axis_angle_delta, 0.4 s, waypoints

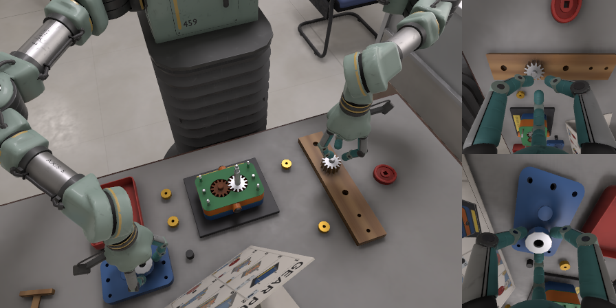R 562 -296 40, 0 0 -100, -96 27 0, 43, tips 0 -30 145, 25 15 146, -25 14 145. L 470 202 100, 0 -1 -100, 87 50 0, 22, tips 0 19 147, 16 -9 146, -16 -10 147. Base. Camera 864 -162 763, -57 15 -80, 31 95 -5

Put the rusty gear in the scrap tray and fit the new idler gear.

right position: 0.0 0.0 0.9; gripper: 5.5; thumb: 0.0 -0.4 0.1; index: 0.6 0.3 0.1; middle: -0.5 0.3 0.1
left position: 0.0 0.0 0.0; rotation: -0.99 -0.12 -0.01 0.1; thumb: 0.0 0.0 0.0; index: 0.0 0.0 0.0; middle: 0.0 0.0 0.0
base: 0.0 0.0 0.0
